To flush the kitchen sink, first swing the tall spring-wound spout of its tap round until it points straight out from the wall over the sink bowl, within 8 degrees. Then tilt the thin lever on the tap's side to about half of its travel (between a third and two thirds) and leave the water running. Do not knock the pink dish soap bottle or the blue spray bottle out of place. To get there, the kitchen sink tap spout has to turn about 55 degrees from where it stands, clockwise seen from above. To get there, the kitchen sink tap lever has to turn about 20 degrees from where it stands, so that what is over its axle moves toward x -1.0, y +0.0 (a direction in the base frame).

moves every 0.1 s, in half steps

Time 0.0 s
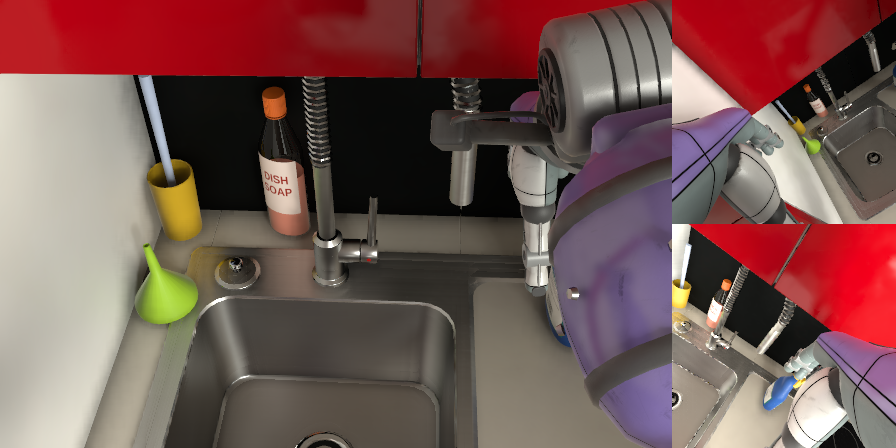C544 R530607359500600500510500600096t515488623i521606624m504606625r487607622e533587266 L422575328500600500490500400096t515512623i521394624m504394625r487393622e356566309

hold
R502502499503502503500t500506501i500494501m500494500r500494500
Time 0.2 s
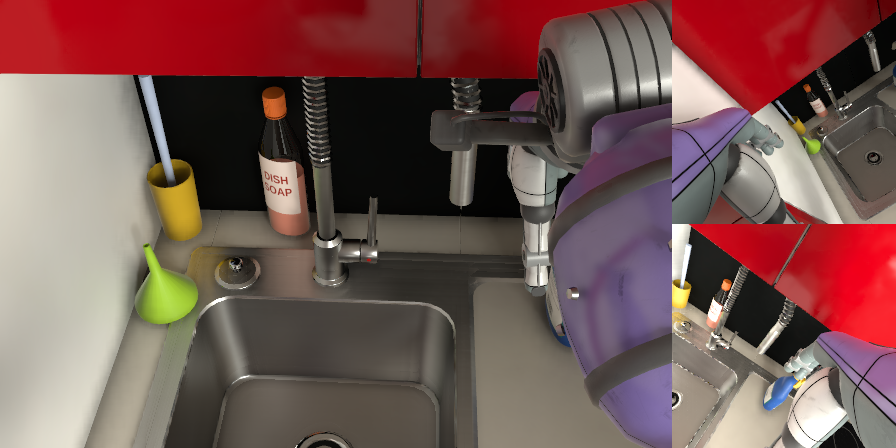C544 R530607359500600501510500600096t515488623i521605624m504606625r487606622e533587266 L422575328500600500490500400096t515512623i521394624m504394625r487393622e356566309

R504504501509504508500t500511501i500489501m500488500r500488500
R508506499515508514500t500511501i500488501m500488500r500488500
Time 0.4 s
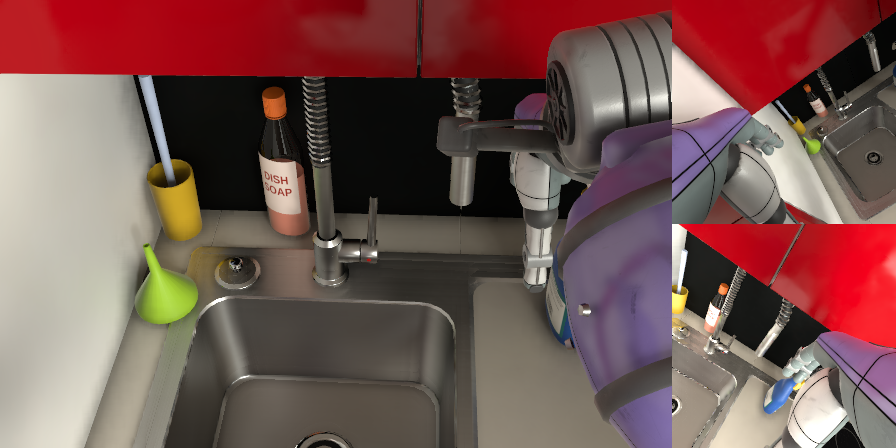C544 R530608359496600504512496599085t515497624i521596626m504597625r488597622e534588265 L422575328500600500490500400096t515512623i521394624m504394625r487393622e356566309

R510508499520512521500t500512500i500488500m500488500r500488500
R511510501523516524500t500512500i500489500m500488500r500488500
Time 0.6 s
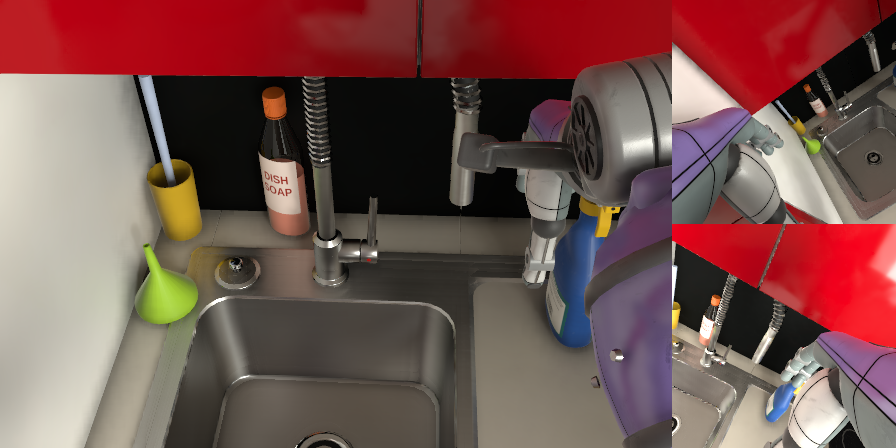C544 R531609360489599512517490598071t515503624i521589626m504590625r488590622e537592262 L422575328500600500490500400096t515512623i521394624m504394625r487393622e356566309

R511510501525516523500t500502500i500501500m500499500r500495500
R511510501525516525500t500514500i500494500m500496500r500495500
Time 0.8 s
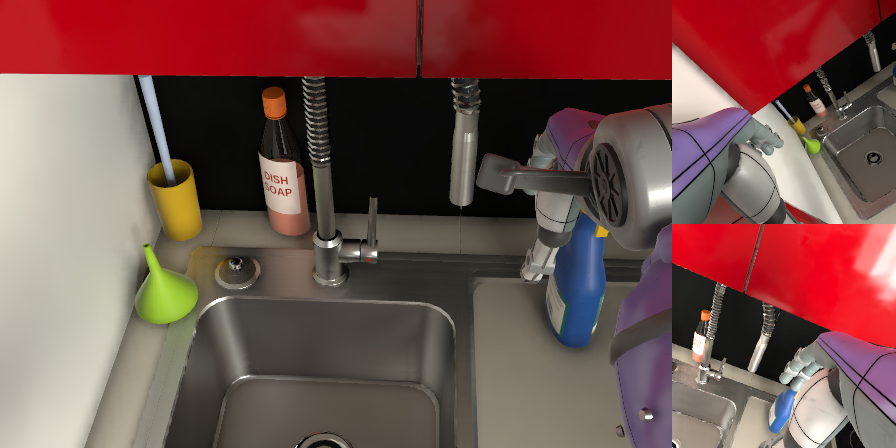C544 R532609360481596522524483595067t515506625i521588626m504588625r488586622e540598259 L422575328500600500490500400096t515512623i521394624m504394625r487393622e356566309

R511510501525514525500t500502500i500497500m500497500
R511512501525514523500t500503500i500497500m500495500
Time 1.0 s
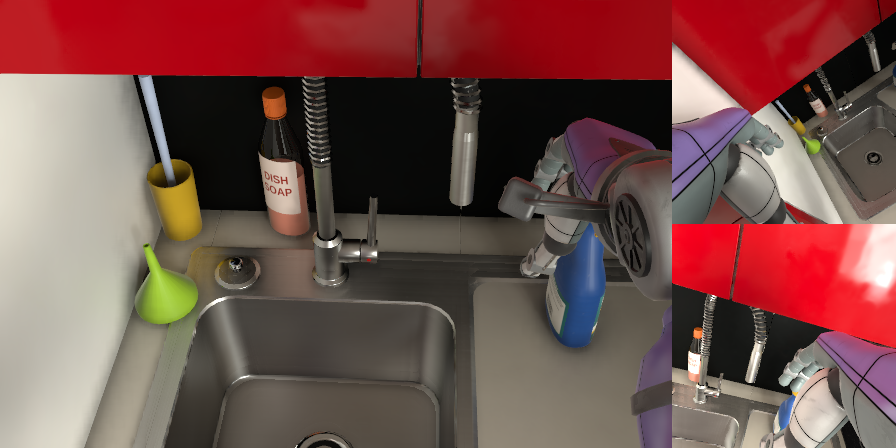C544 R533610360474591532531477592057t515512625i521584626m504585625r488584622e543606257 L422575328500600500490500400096t515512623i521394624m504394625r487393622e356566309

R508512499525514523500t500505500i500497500
R508512499525514525500t501520497i500490499m500495499
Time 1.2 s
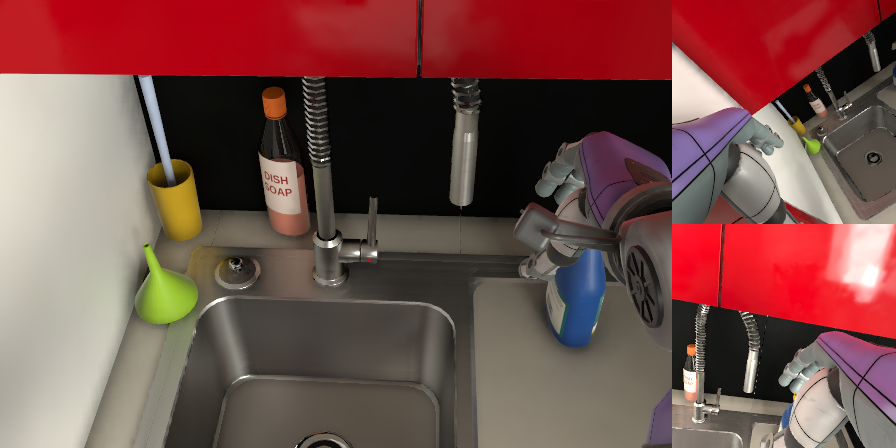C544 R533611361468585541538471588052t515515625i521582626m504583625r488583622e546616257 L422575328500600500490500400096t515512623i521394624m504394625r487393622e356566309

R509512501525514525500t500503500i500499500m500498500
R508514506525514523500t500492500m500501500
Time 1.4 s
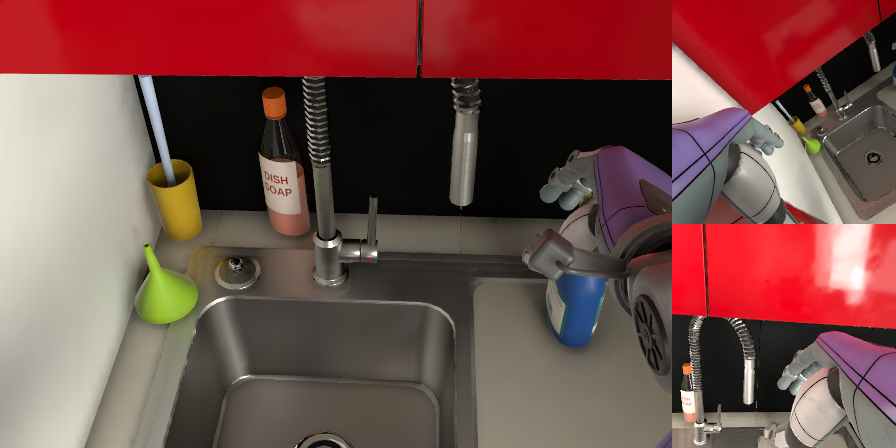C544 R534612361463578551545467583044t515521624i521579626m504581625r488583622e547630259 L422575328500600500490500400096t515512623i521394624m504394625r487393622e356566309

R507516508523516524500m500502500
R508522516521516527500m500501500
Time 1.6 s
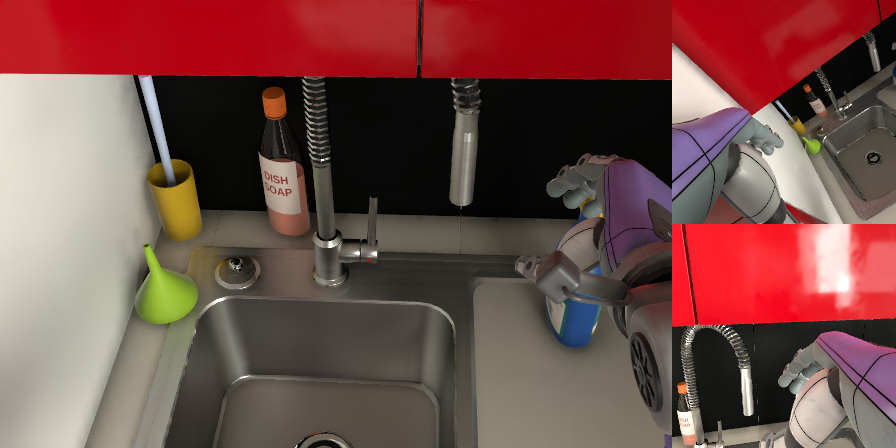C544 R534613362461572557550465579054t515514624i521582626m504582625r488583622e547642264 L422575328500600500490500400096t515512623i521394624m504394625r487393622e356566309

R506528530520514529500
R504536551517512532500
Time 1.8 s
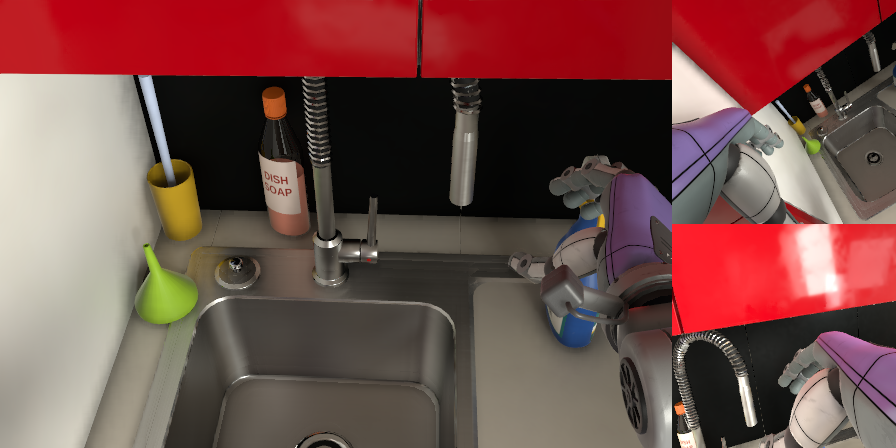C544 R535616367456561566560466572056t515512624i521582626m504583625r488583622e545650266 L422575328500600500490500400096t515512623i521394624m504394625r487393622e356566309

R502544571511510534500
R500548584507508535500
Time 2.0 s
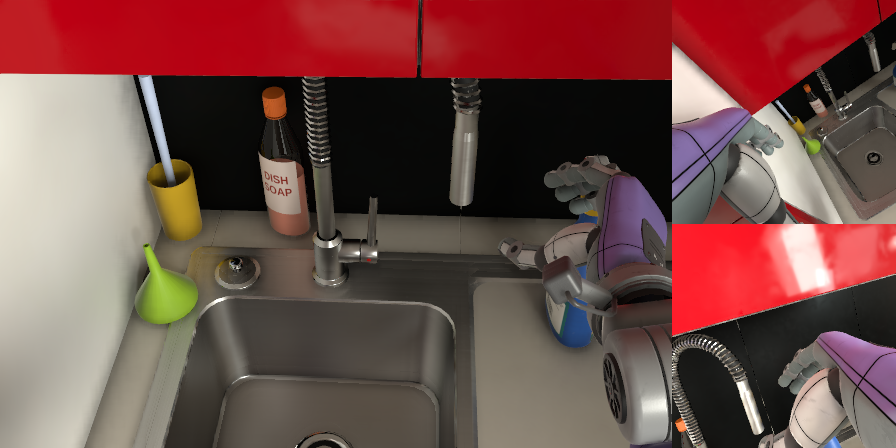C544 R535619372452555569565469570056t515511624i521582626m504583625r488583622e544654268 L422575328500600500490500400096t515512623i521394624m504394625r487393622e356566309

R500550590507508535500
R501552592507510535500
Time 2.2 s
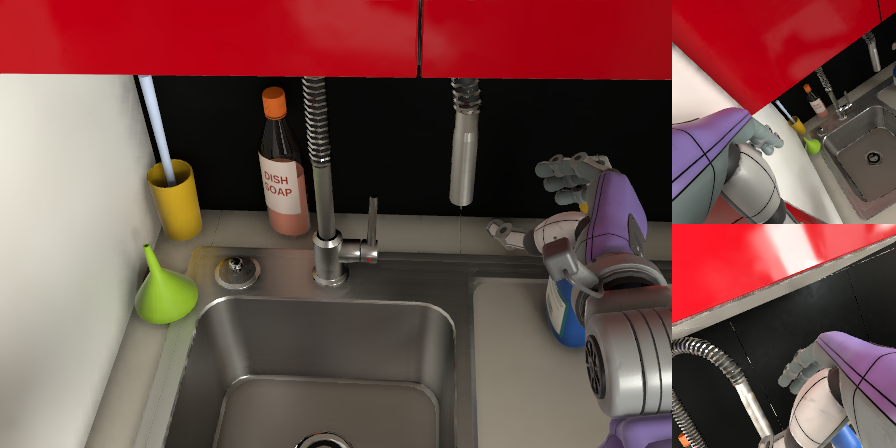C544 R535625384446544572571478567056t515511624i521582626m504583625r488583622e542656273 L422575328500600500490500400096t515512623i521394624m504394625r487393622e356566309

R499554593507510535500
R498552589507508534500
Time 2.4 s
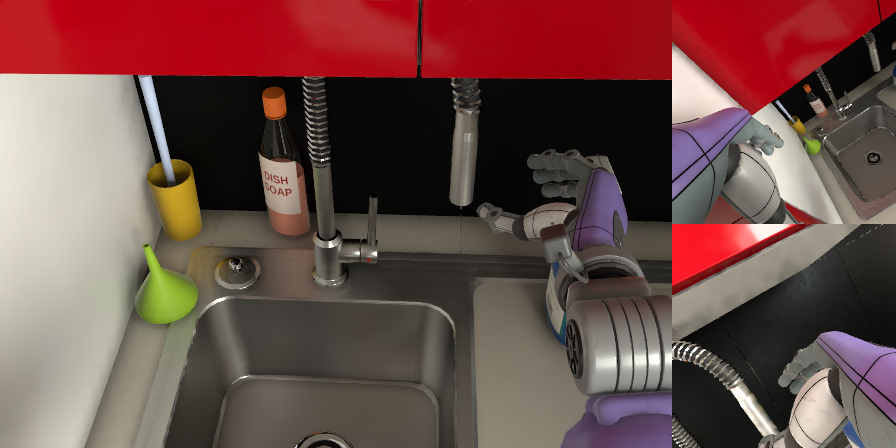C544 R535629391444538574575484565056t515511624i521582626m504583625r488583622e539661279 L422575328500600500490500400096t515512623i521394624m504394625r487393622e356566309

R498548583506508532500
R498536566504506526500
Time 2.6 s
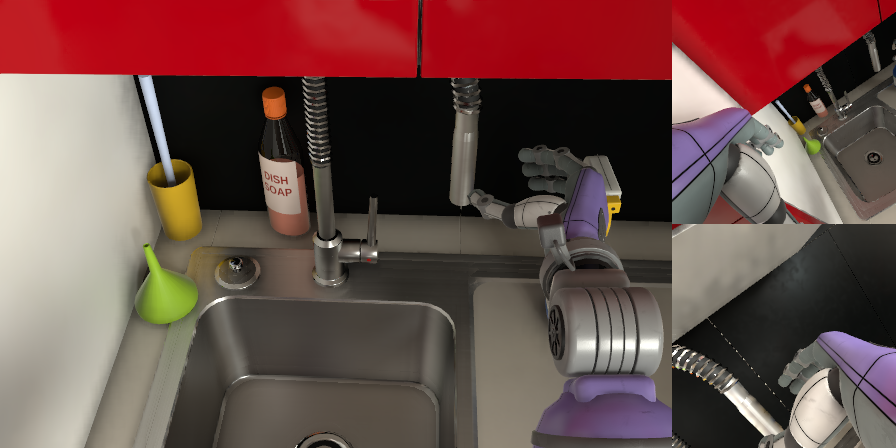C544 R534635402442528576578493562056t515511624i521582626m504583625r488583622e535665286 L422575328500600500490500400096t515512623i521394624m504394625r487393622e356566309

R500524544502504518500
R501514523
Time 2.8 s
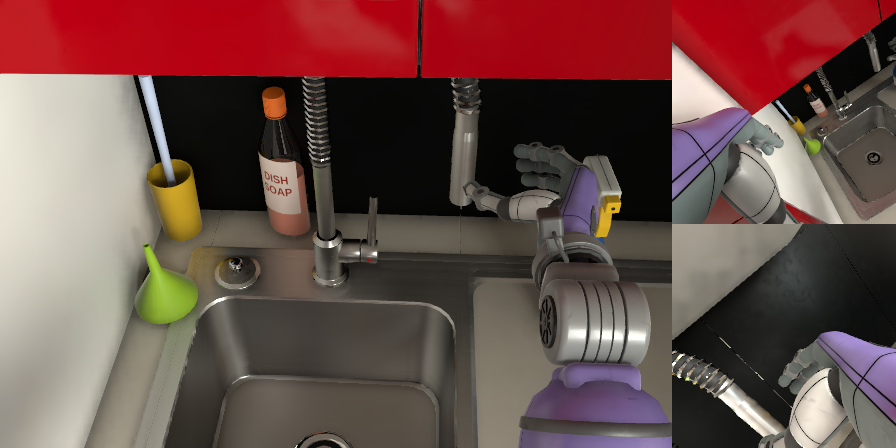C544 R534637406441524577579497562056t515511624i521582626m504583625r488583622e532667291 L422575328500600500490500400096t515512623i521394624m504394625r487393622e356566309

R501506508501502502500
hold
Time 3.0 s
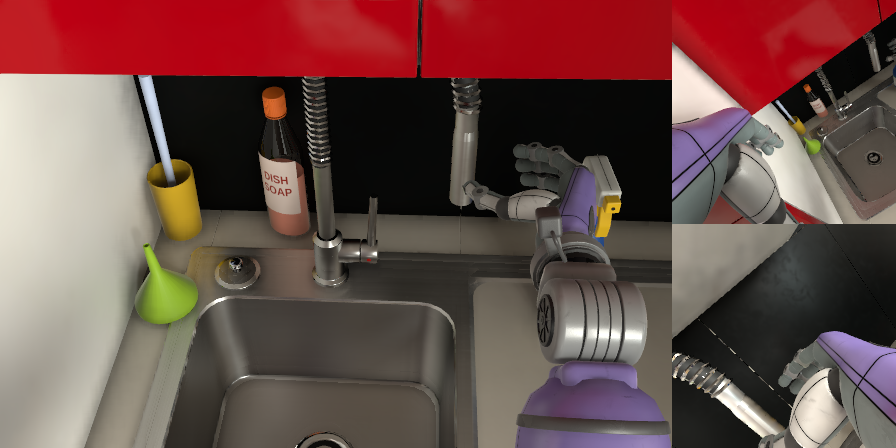C544 R534637407441524577579497561056t515511624i521582626m504583625r488583622e531668292 L422575328500600500490500400096t515512623i521394624m504394625r487393622e356566309

R500500500
Rt500501500
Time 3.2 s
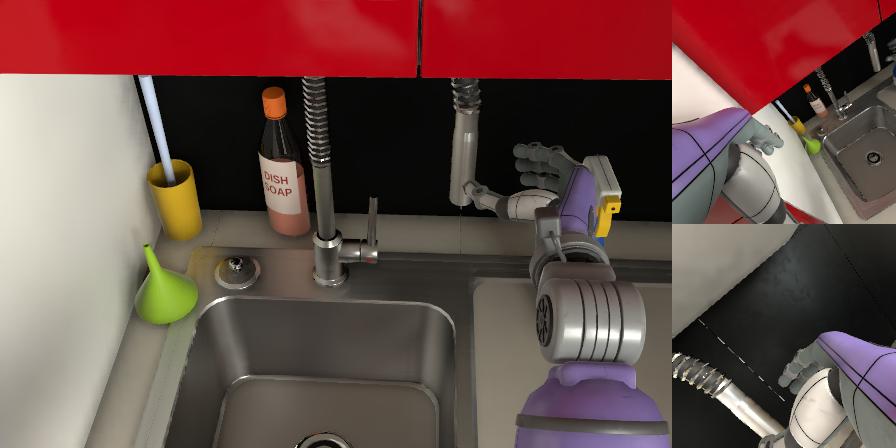C544 R534637407441524577579497561056t515511624i521582626m504583625r488583622e531668292 L422575328500600500490500400096t515512623i521394624m504394625r487393622e356566309

R492504513t500506500i500496500m500495500r500495500
R480512534501500502500
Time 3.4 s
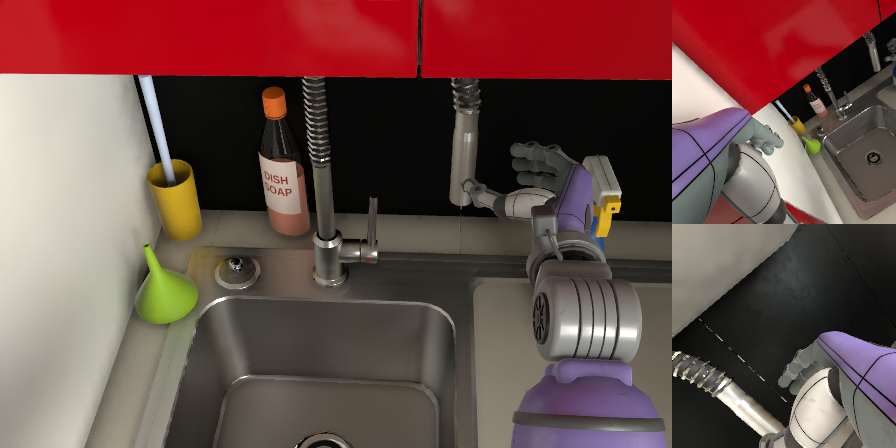C544 R533638408441524577579497561050t515515624i521580626m504580625r488580622e531668292 L422575328500600500490500400096t515512623i521394624m504394625r487393622e356566309

R469516546t500505500i500495500m500495500r500495500
R469516546t500504500i500495500m500495500r500495500
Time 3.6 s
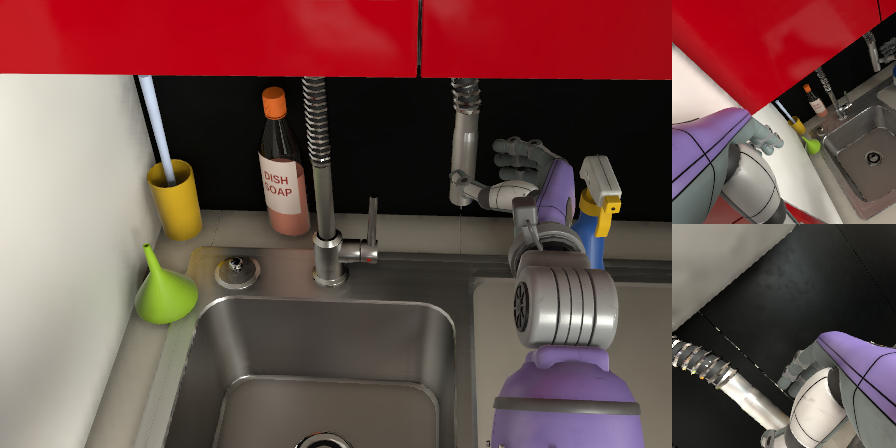C544 R529640414441523577579498561045t515517624i521577626m504577625r488578622e528668296 L422575328500600500490500400096t515512623i521394624m504394625r487393622e356566309

R476512535t500503500i500494500m500495500r500495500
R482508523t500503500i500494499m500495500r500495500
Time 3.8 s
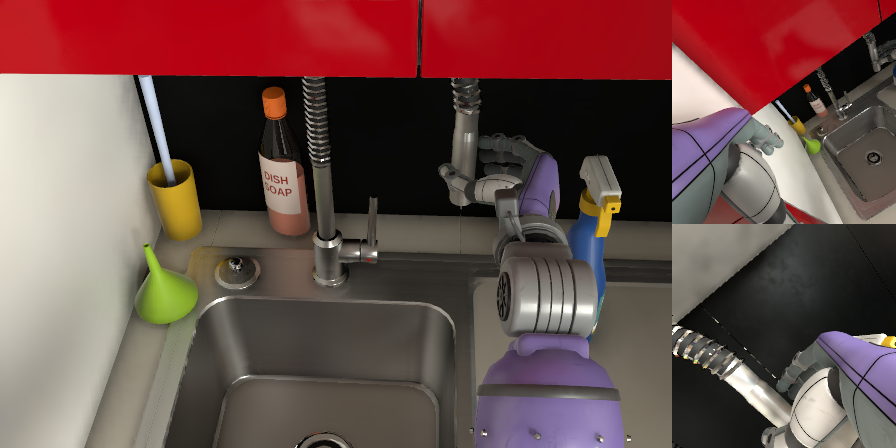C544 R527641417441523577579498561039t515519624i521573626m504573625r488574622e526669300 L422575328500600500490500400096t515512623i521394624m504394625r487393622e356566309

R490504514t500504500i500493499m500495500r500495500
R492504509i500494500m500495500r500495500
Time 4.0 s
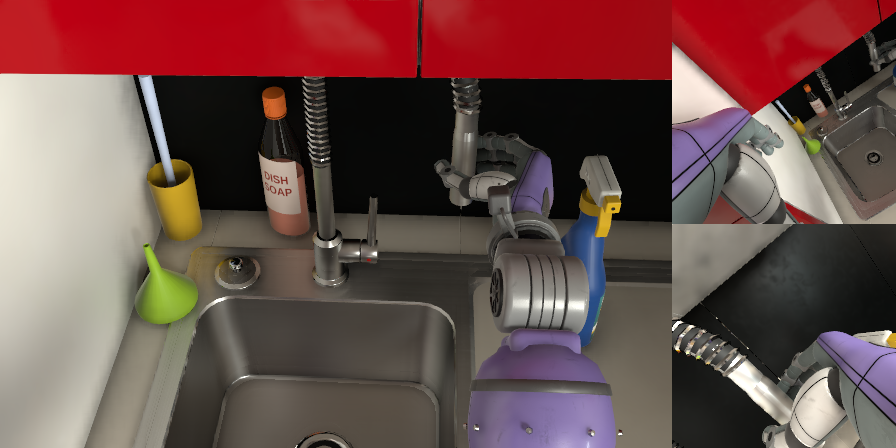C544 R526641418441523577579498561035t515521624i521570625m504571625r488572622e525669301 L422575328500600500490500400096t515512623i521394624m504394625r487393622e356566309

Rt500504500m500495500r500495500
R499500503t500504500i500496500m500495500r500495500
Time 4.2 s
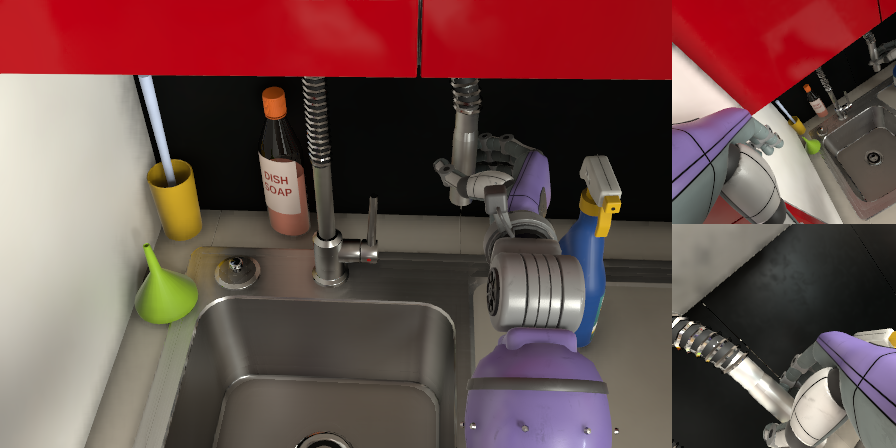C544 R526641419441523577579498561028t515524624i521567626m504567625r488568622e524669302 L422575328500600500490500400096t515512623i521394624m504394625r487393622e356566309

Rt500504500i500495500m500495500r500495500
Rt500504500i500495500m500495500r500495500
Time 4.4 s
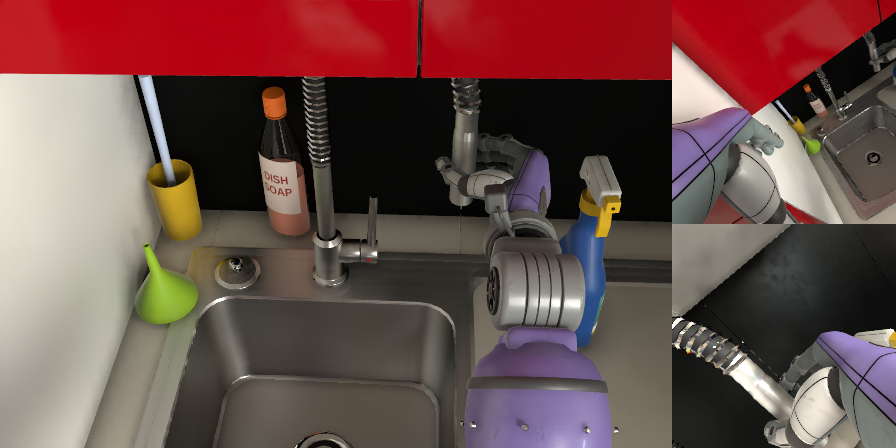C544 R526641419441523577579498561023t516526624i521563625m504564625r488565622e524669302 L422575328500600500490500400096t515512623i521394624m504394625r487393622e356566309

Rt499505500i500495500m500495500r500495500
Rt499505500i500495500m500495500r500494500
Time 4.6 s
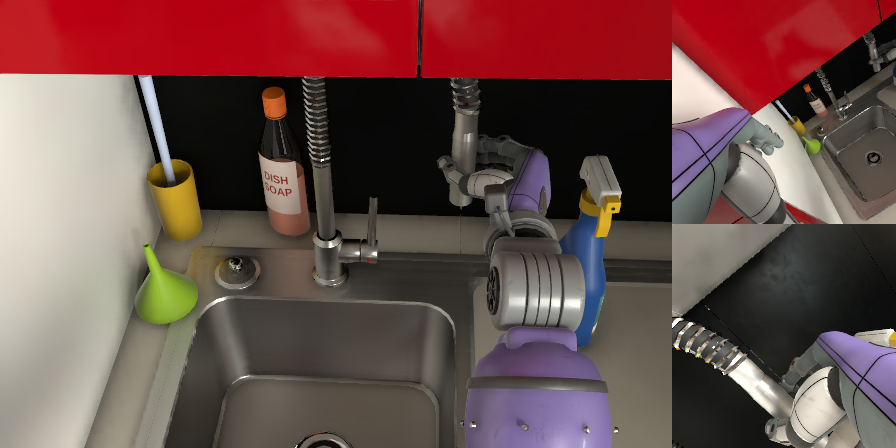C544 R526641419441523577579498561017t515529624i521560625m504561626r488562622e524669302 L422575328500600500490500400096t515512623i521394624m504394625r487393622e356566309

R494500494500502500500t500505500i500495500m500495500r500494500
R484500482500506500500t500500499i500495500m500500499r500500499
